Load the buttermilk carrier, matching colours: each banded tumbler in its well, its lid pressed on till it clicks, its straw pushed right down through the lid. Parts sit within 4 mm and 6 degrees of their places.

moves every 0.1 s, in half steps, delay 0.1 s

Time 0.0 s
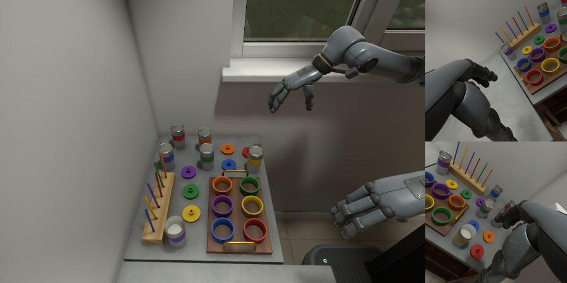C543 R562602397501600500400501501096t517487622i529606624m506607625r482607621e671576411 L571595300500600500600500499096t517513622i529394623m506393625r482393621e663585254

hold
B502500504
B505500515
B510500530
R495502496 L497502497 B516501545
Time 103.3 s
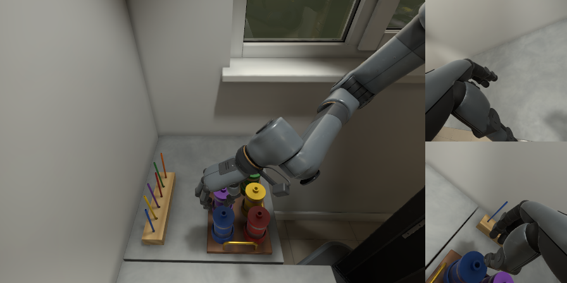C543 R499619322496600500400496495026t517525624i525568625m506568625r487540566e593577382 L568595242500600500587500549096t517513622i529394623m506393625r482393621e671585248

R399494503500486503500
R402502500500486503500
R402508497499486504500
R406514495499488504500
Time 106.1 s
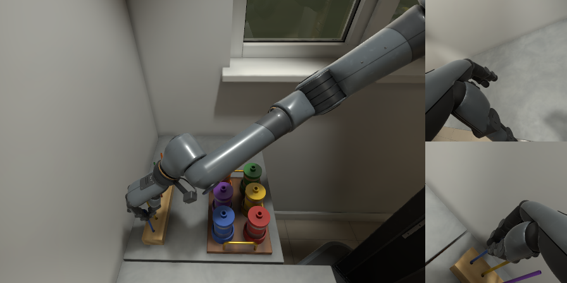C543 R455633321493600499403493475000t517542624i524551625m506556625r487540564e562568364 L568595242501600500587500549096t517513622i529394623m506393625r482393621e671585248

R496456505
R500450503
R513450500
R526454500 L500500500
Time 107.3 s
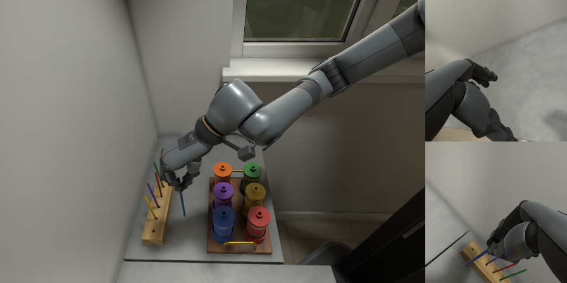C543 R483600322492600499403492476000t517542624i524551625m506556625r487540564e578569387 L568595242501600500587500549096t517513622i529394623m506393625r482393621e670585248

R577454501
R561462501
R543474501
R528484500
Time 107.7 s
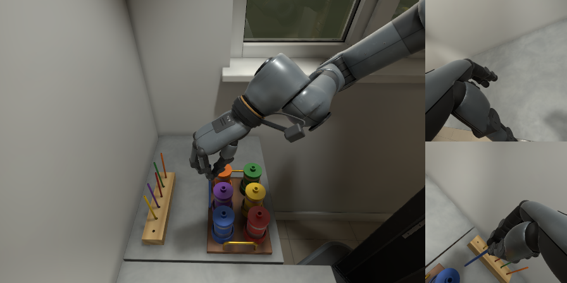C543 R499590323493600498403493476000t517542624i524551625m506556625r487540564e585569393 L568595242501600500587500549096t517513622i529394623m506393625r482393621e670586248

R518490500
R513492500
R508494499
R506496499
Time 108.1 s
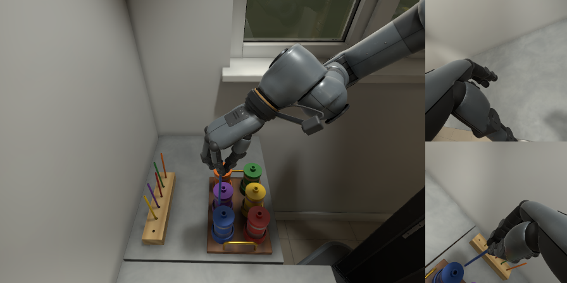C543 R504587323493600499403493476000t517542624i524551625m506556625r487540564e588569394 L568595242501600500587500549096t517513622i529394623m506393625r482393621e670585248

R503498500
R502500501
hold
hold
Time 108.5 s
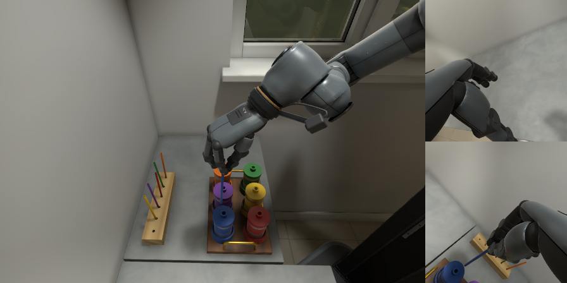C543 R505587323494600499403493476000t517542624i524551625m506556625r487540564e588569394 L568595242500600500587500549096t517513622i529394623m506393625r482393621e670585248

hold
R505508497
R508516494
R508522494
R507524495
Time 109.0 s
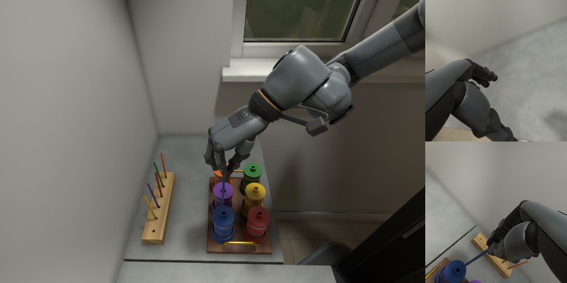C543 R506588322494600499403494476000t517542624i524551625m506556625r487540564e589569394 L568595242501600500587500549096t517513622i529394623m506393625r482393621e670585248

R504526495
R501528498
R500528500
R500526500
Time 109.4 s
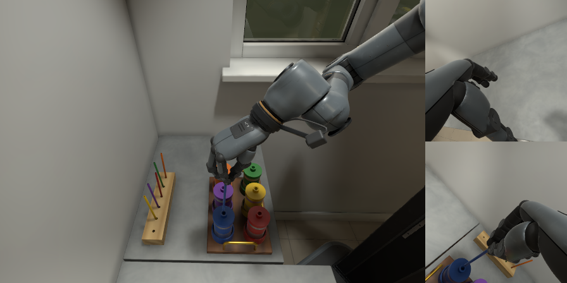C543 R507594321494600499403493476000t517542624i524551625m506556625r487540564e591570394 L568595242500600500587500549096t517513622i529394623m506393625r482393621e670585248

R501524498
R503524500
R502522501
R500520500
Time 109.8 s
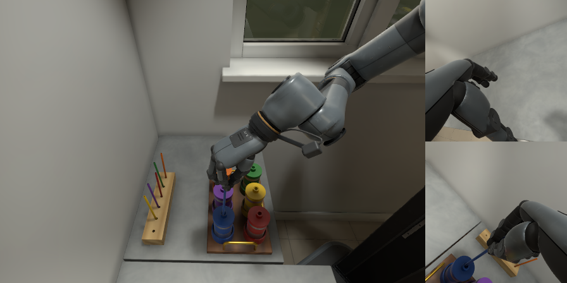C543 R507599321494600499403493476000t517542624i524551625m506556624r487540564e593571394 L568595242500600500587500549096t517513622i529394623m506393625r482393621e670585248

R500514500i500499500m500498500r500500499
hold
hold
hold
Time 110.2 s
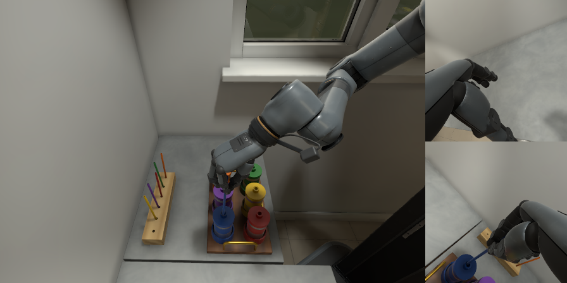C543 R507602321493600499403493476000t517542624i524551625m506554624r487540563e594571393 L568595242500600500587500549096t517513622i529394623m506393625r482393621e670585248

R500484500
R499468502t501502499
R497460500
R500460500t501503499i500498499m500498499
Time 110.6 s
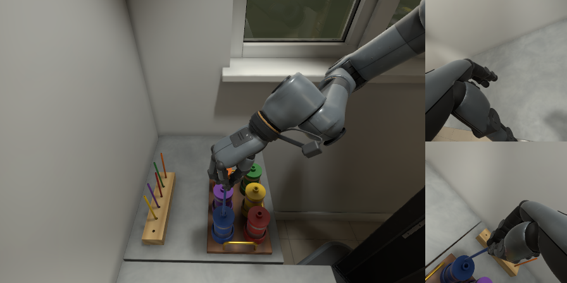C543 R507598321494600499403493476000t516542624i524551625m506554625r487540563e593571394 L568595242501600500587500549096t517513622i529394623m506393625r482393621e670586248

R500470500e486492504
R500478500i500498499
R500488500
R500492500i500499500m500499500
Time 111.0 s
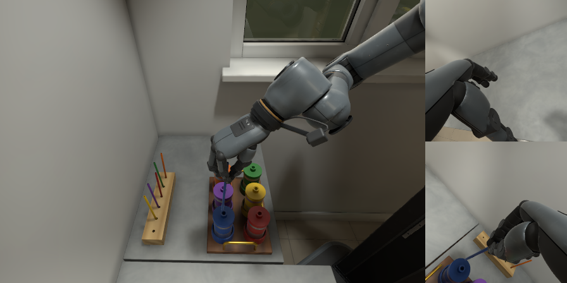C543 R507592321494600499403493476000t517543623i524550624m506554624r487540563e590570394 L568595242500600500587500549096t517513622i529394623m506393625r482393621e670585248

hold
R501496498
hold
R500500500
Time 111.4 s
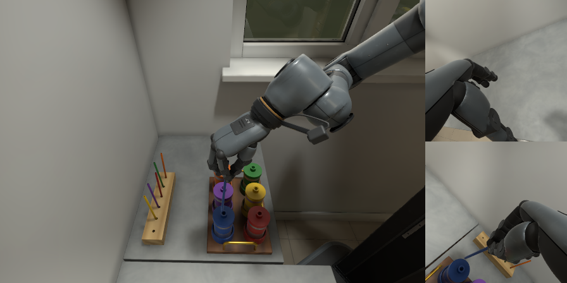C543 R507591321494600499403493476000t517543623i524550625m506554625r487540563e590570394 L568595242501600500587500549096t517513622i529394623m506393625r482393621e670585248

hold
hold
R500500500501500498500
hold
R500498500503500500500
